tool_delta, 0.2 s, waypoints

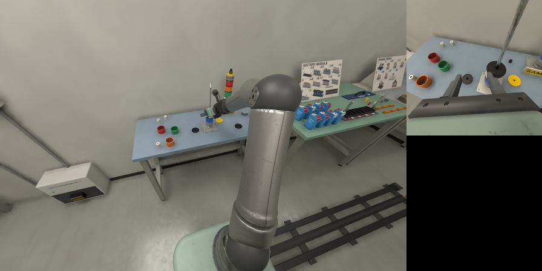R 19 483 707, -49 62 61, 78 0 63, 58. Base. Camera 1396, 0 69 72, 100 0 0

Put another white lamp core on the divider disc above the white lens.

R514465535500501500497 B500500500
